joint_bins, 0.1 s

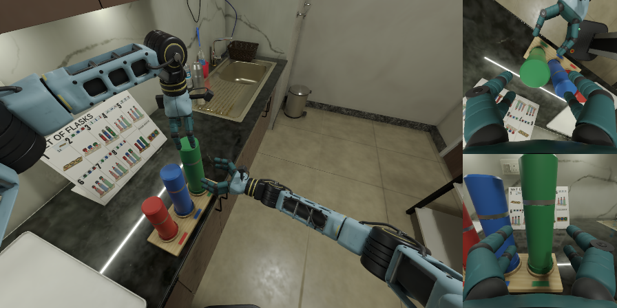R joints 34 26 -67 74 -6 26 137, 534 55 1007, 42 91 -1, 91 -42 0, 81, tips 19 -49 131, 19 48 131, -19 48 131, -19 -48 132. L joints 99 25 -90 73 -84 95 -124, 554 121 1180, 0 0 -100, -99 -15 0, 83, tips 20 50 131, 19 -49 131, -19 -49 131, -19 49 131. Torso joints 843. Base. Camera 134 -3 1542, 68 -2 -74, -3 -100 0

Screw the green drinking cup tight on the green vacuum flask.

124 136 130 133 129 131 126 186 128 128 128 128 128 128 128 128 128 128 128 128 131 133 128 147 132 127 143 192 128 128 128 128 128 128 128 128 128 128 128 128 128 128 128 128
